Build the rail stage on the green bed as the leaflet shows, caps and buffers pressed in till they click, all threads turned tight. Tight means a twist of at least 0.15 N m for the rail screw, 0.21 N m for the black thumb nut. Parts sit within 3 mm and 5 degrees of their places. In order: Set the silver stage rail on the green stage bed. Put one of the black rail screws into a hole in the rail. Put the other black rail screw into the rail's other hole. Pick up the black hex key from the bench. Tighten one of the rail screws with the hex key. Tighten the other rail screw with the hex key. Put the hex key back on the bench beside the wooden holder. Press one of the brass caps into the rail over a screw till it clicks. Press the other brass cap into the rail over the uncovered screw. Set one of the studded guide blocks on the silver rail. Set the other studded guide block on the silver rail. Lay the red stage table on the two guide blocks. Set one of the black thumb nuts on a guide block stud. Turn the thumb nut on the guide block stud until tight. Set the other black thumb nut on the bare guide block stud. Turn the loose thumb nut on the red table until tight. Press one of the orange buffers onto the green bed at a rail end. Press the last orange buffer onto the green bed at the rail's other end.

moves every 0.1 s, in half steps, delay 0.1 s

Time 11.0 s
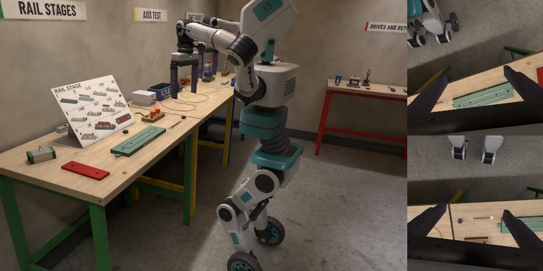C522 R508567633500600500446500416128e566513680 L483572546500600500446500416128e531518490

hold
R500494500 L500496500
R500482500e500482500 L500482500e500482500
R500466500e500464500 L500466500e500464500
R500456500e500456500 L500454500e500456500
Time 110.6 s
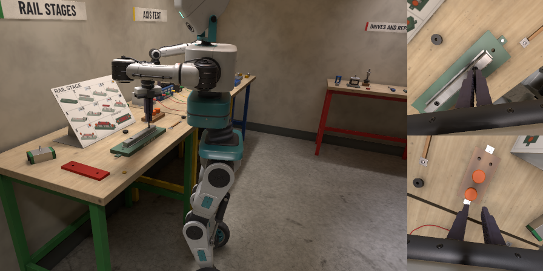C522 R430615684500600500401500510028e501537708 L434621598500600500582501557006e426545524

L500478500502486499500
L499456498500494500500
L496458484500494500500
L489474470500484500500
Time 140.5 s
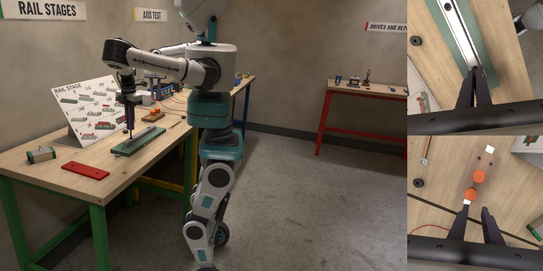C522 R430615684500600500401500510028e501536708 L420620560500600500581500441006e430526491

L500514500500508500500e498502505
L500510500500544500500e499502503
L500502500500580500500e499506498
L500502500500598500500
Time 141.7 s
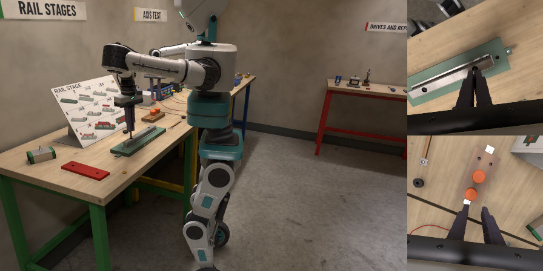C522 R430615684500600500401500510028e501536708 L420621560500600500433500425006e429530490

L499502498500602500500
L499502498500600500500
L499502498500600500500e499504503
L499502498500600500500
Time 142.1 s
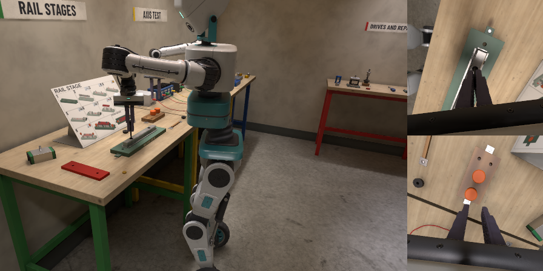C522 R430615684500600500401500510028e501537708 L420621560500600500400500493006e429532489

L499502498499600503500
L499502498499602503500e500502500
L499502498500602500500
L497502499500600500500
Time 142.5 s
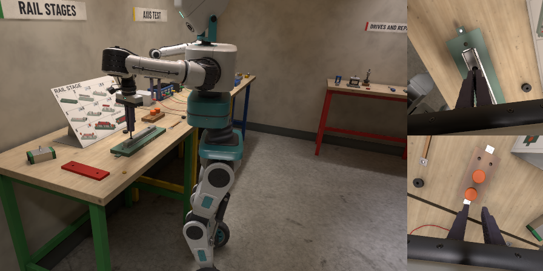C522 R430615684500600500401500510028e501536708 L420621560500600500418500557006e429532489

L499502498500600500500e499504503
L499502498498600501500
L500502500499602503500
L499502498500602500500e500504500
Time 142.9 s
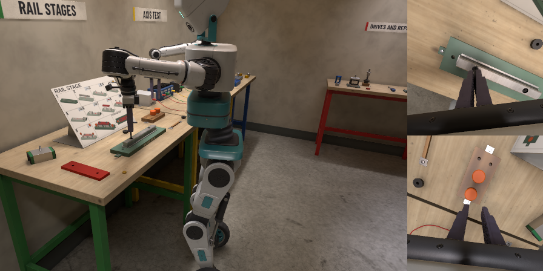C522 R430615684500600500401500510028e501536708 L420621560500600500490500599006e429533489

L497502499500600500500
L498502501500600500500
L500502500500594500500e499502503
L500502500501560502500
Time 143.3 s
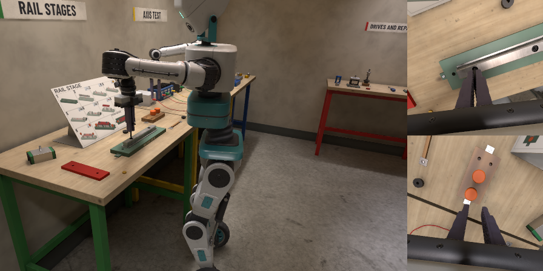C522 R430615684500600500401500510028e501537708 L420621560500600500562500578006e429535488

hold
hold
L498502501500502500500
hold
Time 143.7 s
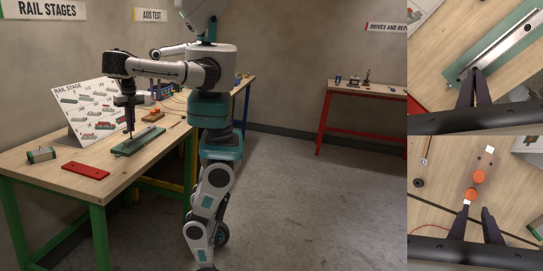C522 R430615684500600500401500510028e501536708 L420621560500600500580500560006e429534488

R500500494500500500496 L500502500500500500500
R496494465494500500500 L500502500500492500500
R493486431484500503500 L500502500500484500500
R492482410479500502500 L500502500500480500500
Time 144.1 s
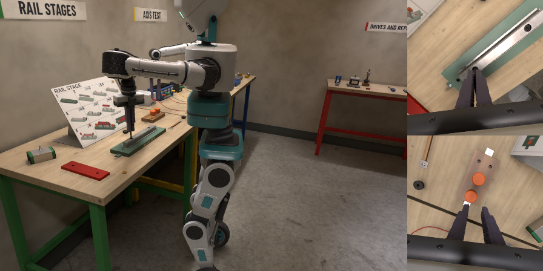C522 R430615680500600498401500510027e500536708 L420621560500600500579500562006e429534489

R492480399477500501500 L500498500500480500500
R492480393475500502500 L500480500500486500500
R492478393473500503500 L499462503502494499500
R494476394473500503500e477486492 L499450509513488499500
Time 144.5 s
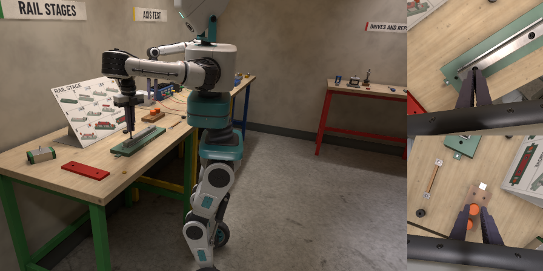C522 R428610659498598481401500510024e496535707 L420621560500600500571500571006e429534488

R492478395475500502500 L503468516525478498500
R489478392475500502500 L501480519532472493500
R490478394473500503500 L500482522535470490500e524514444
R491476395474500505500 L501480523535470490500
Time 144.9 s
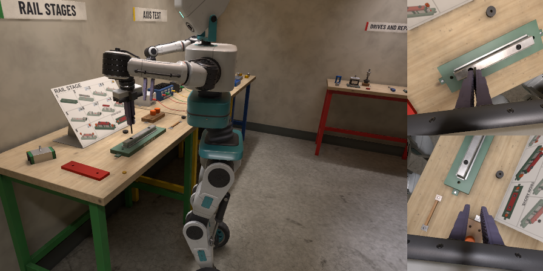C522 R426605635497593463401501510024e489533704 L420613563502599516559486579006e432534480

R492476395474500505500 L502478521534472488500
R492476395473500503500e461496480 L502478521533474486500
R491476395475500502500 L500478522534474483500
R491476397473500503500 L500476522533474482500
